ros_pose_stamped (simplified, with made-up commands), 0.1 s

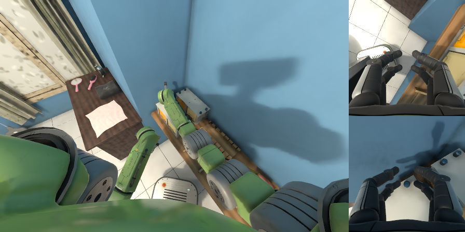R 699 178 997, 68 19 -71, 26 -96 0, 31, tips 18 -23 146, 18 24 147, -18 23 146, -18 -23 147. L 334 192 937, 22 12 -97, 94 -27 18, 20, tips 19 18 147, 18 -18 147, -18 -18 147, -18 18 146. Base. Camera 102 14 1653, 54 9 -84, 17 -99 0
right_pose: {position: {x: 0.6992, y: 0.1777, z: 0.9969}, orientation: {x: -0.916, y: -0.123, z: -0.378, w: 0.051}}
right_gripper: {position: 0.0310}
right_thumb: {thumb_x: 0.0184, thumb_y: -0.0235, thumb_z: 0.1465}
right_index: {index_x: 0.0184, index_y: 0.0235, index_z: 0.1466}
right_middle: {middle_x: -0.0184, middle_y: 0.0235, middle_z: 0.1462}
right_ring: {ring_x: -0.0184, ring_y: -0.0229, ring_z: 0.1466}
left_pose: {position: {x: 0.3343, y: 0.1916, z: 0.9368}, orientation: {x: 0.787, y: 0.603, z: 0.127, w: 0.018}}
left_gripper: {position: 0.0204}
left_thumb: {thumb_x: 0.0188, thumb_y: 0.0183, thumb_z: 0.1469}
left_index: {index_x: 0.0184, index_y: -0.0181, index_z: 0.1469}
left_middle: {middle_x: -0.0184, middle_y: -0.0179, middle_z: 0.1465}
left_ring: {ring_x: -0.0184, ring_y: 0.0178, ring_z: 0.1463}
base: {forward: 0.0000, left: 0.0000, turn_left: 0.000}

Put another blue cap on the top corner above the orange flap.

right_pose: {position: {x: 0.6683, y: 0.1534, z: 1.0038}, orientation: {x: -0.921, y: -0.083, z: -0.379, w: 0.034}}
right_gripper: {position: 0.0311}
right_thumb: {thumb_x: 0.0184, thumb_y: -0.0236, thumb_z: 0.1464}
right_index: {index_x: 0.0184, index_y: 0.0236, index_z: 0.1465}
right_middle: {middle_x: -0.0184, middle_y: 0.0231, middle_z: 0.1454}
right_ring: {ring_x: -0.0184, ring_y: -0.0232, ring_z: 0.1467}
left_pose: {position: {x: 0.3342, y: 0.1915, z: 0.9369}, orientation: {x: 0.787, y: 0.603, z: 0.127, w: 0.019}}
left_gripper: {position: 0.0208}
left_index: {index_x: 0.0184, index_y: -0.0188, index_z: 0.1463}
left_middle: {middle_x: -0.0184, middle_y: -0.0178, middle_z: 0.1466}
left_ring: {ring_x: -0.0184, ring_y: 0.0181, ring_z: 0.1464}
base: {forward: 0.0000, left: 0.0002, turn_left: 0.000}
